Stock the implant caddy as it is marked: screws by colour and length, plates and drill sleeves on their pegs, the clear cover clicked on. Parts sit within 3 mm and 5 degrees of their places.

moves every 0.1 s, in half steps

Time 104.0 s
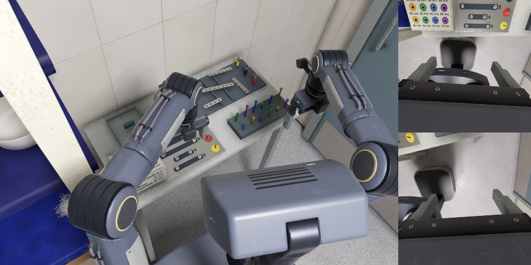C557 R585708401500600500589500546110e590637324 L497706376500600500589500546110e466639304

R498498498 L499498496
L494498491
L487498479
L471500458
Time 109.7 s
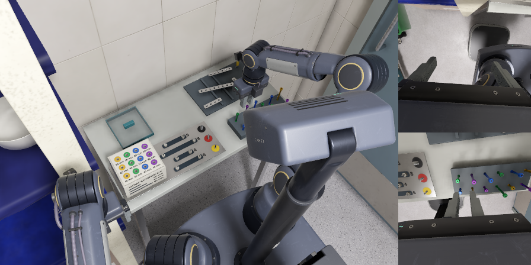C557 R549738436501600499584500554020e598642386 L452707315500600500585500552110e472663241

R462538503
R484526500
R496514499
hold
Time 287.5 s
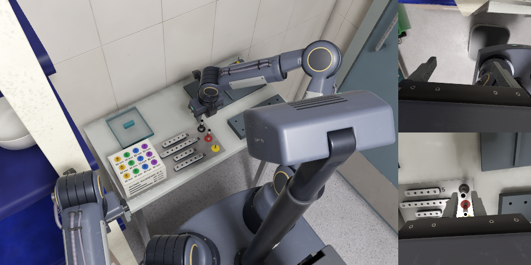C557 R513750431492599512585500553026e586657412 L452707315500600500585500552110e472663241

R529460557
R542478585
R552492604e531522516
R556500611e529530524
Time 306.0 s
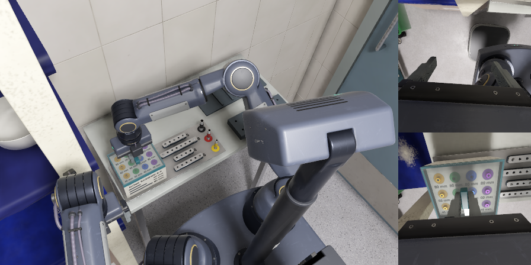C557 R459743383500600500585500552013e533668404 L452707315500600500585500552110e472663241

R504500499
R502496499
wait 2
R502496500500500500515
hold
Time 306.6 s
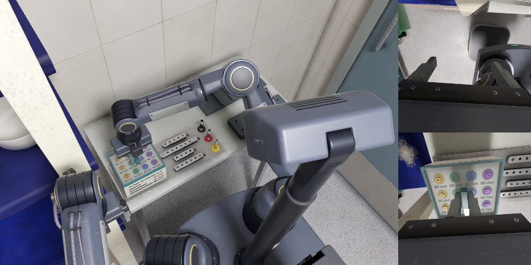C557 R459743383500600500585500552013e533667404 L452707315500600500585500552110e472663241

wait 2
R504498499
hold
R504496499
R504486499
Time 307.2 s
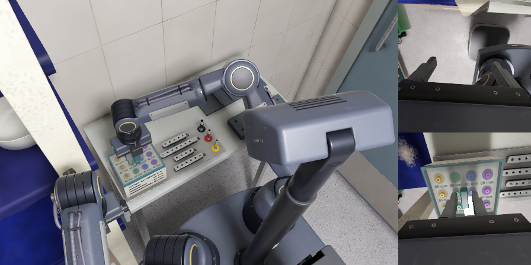C557 R459742383500600500585500552028e533667404 L452707315500600500585500552110e472663241

R504472499
R504446499
R511426497e517480492
R532420489
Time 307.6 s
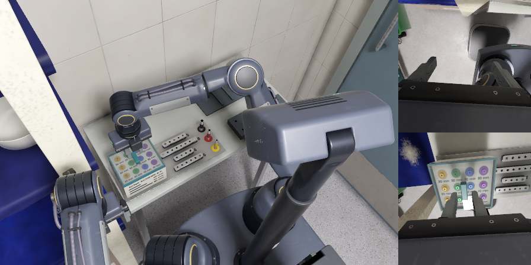C557 R460732383500600500585500552028e536664403 L452707315500600500585500552110e472663241

R554426483
R579438475
R594452470
R592464470
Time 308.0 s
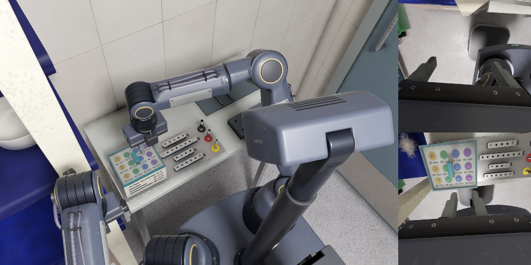C557 R475719378499600500585500552028e550654401 L452707315500600500585500552110e472663241

R574474475e563472495
R552484482e542484498
R534490490
R516494496
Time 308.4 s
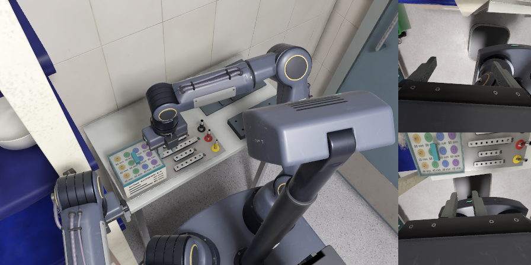C557 R486715375500600500585500552028e560650400 L452707315500600500585500552110e472663241

R507498498
hold
hold
hold
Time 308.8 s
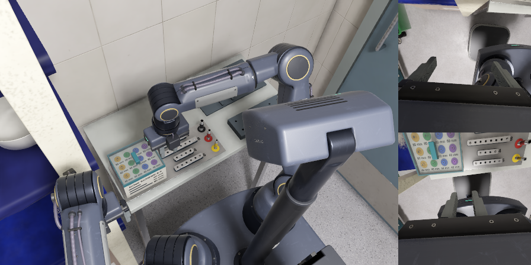C557 R487715374500600500585500552028e560649400 L452707315500600500585500552110e472663241

hold
hold
hold
hold
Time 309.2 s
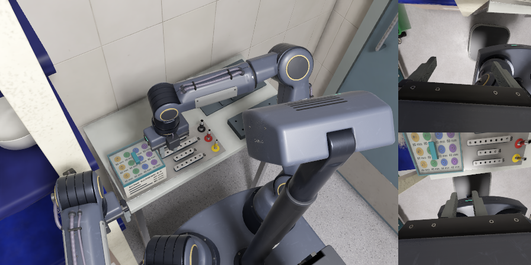C557 R487715374500600500585500552028e560649400 L452707315500600500585500552110e472663241

done
